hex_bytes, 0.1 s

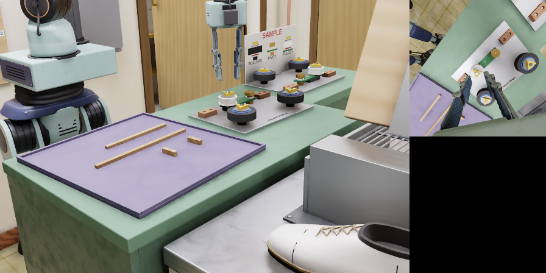R 51 300 1251, 1 100 0, 97 -1 22, 37. Base. Camera 417, -1 36 93, 100 4 0

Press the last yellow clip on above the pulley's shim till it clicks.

82B7B3701800800800BBB800800800
